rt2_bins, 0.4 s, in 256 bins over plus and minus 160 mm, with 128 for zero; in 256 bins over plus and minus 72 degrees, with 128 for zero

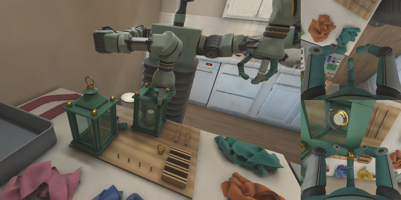R 422 58 209, 0 0 -100, 33 95 0, 16, tips 0 -16 132, 13 8 132, -14 7 132. L 369 371 361, -1 0 -100, -56 -83 0, 29, tips 0 23 133, 19 -11 133, -20 -11 133. Base. Camera 963 186 530, -83 -27 -50, -36 93 9

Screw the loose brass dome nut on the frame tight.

0 128 128 128 128 128 126 223 128 124 130 134 130 131 123 131 130 128 128 128 128 128 128 203 128 128 128 128 128 128 128 128 128 128 128 128
